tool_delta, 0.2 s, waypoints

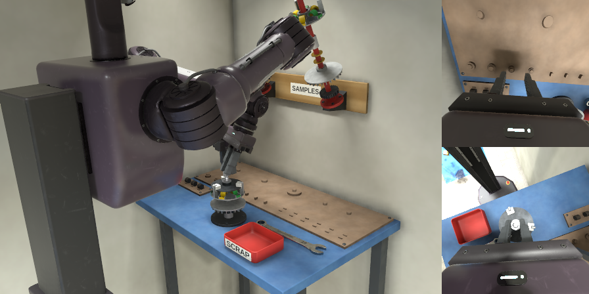R -8 460 1191, -43 88 -17, -37 0 93, 18. L -1 549 1427, 0 100 0, 61 0 -79, 40. Base. Camera 1472, -2 31 95, 100 5 0

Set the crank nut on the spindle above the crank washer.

R500500502500500500482 L500500500 B500500500
